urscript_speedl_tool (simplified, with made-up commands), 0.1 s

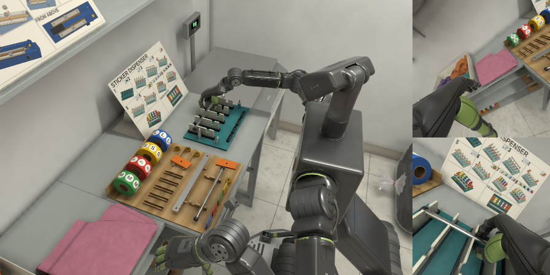R 9 966 1235, -8 99 -12, -91 -3 42, 23, tips 15 28 125, 24 66 125, 7 65 125, -10 40 66, -21 39 59. L -48 772 378, 1 100 0, 95 -1 -31, 96, tips 15 12 123, 21 -106 124, 4 -106 125, -13 -107 122, -28 -104 102. Base. Camera 1792, 0 68 73, 100 0 0

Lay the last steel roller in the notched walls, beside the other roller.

right: speedl(in_tool([0.009, 0.002, -0.061, 0.00, 0.00, 0.00]), a=5)
right: rq_move(196)
right: set_thumb([0.000, 0.000, 0.000])
right: set_index([0.000, 0.000, 0.000])
right: set_middle([0.000, 0.000, 0.000])
right: set_ring([0.000, 0.000, 0.000])
right: set_little([0.000, 0.000, 0.000])
left: speedl(in_tool([0.000, 0.000, 0.000, 0.00, 0.00, 0.00]), a=5)
left: rq_move(0)
left: set_thumb([0.000, 0.000, 0.000])
left: set_index([0.000, 0.000, 0.000])
left: set_middle([0.000, 0.000, 0.000])
left: set_ring([0.000, 0.000, 0.000])
left: set_little([0.000, 0.000, 0.000])
set_base([0.000, 0.000, 0.00])
